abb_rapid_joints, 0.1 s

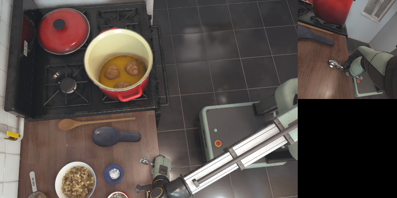R joints -23 83 158 158 -32 -105 137, 701 162 12, 14 -7 -99, -39 -92 1, 2, tips 15 38 125, 24 54 126, 6 56 125, -10 42 58. Torso joints 700. Camera 739 177 1059, -4 -29 -96, -100 10 1
MoveAbsJ [-23.4,83.1,157.9,157.8,-31.7,-104.8,137.3], vmax, fine, tool0;
g_MoveTo 2.0;
Set_thumb [14.8,38.2,124.5];
Set_index [23.6,54.4,126.0];
Set_middle [6.4,56.1,125.2];
Set_ring [-9.7,42.2,57.7];
Set_torso [700.3];

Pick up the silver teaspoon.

MoveAbsJ [-23.4,83.1,157.8,157.8,-31.7,-104.8,137.2], vmax, fine, tool0;
g_MoveTo 0.0;
Set_thumb [15.3,42.2,124.0];
Set_index [23.6,52.4,125.6];
Set_middle [6.3,54.0,124.5];
Set_ring [-9.7,41.5,58.4];
